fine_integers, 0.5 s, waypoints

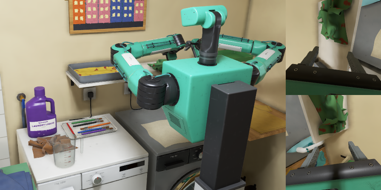R 675 -377 427, 74 2 -67, 67 1 74, 81. L 673 -194 427, 75 -10 -66, -65 11 -75, 79. Base. Camera -997 898 991, 80 -46 -38, -48 -88 5
67540,-37675,42671,17130,17461,7898,8071,67309,-19375,42682,-15915,18607,-8289,7852,0,0,0

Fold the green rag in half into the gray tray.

65958,-36349,36341,14714,15874,10343,7171,65718,-20635,36486,-13978,16395,-10576,7155,0,-4,1
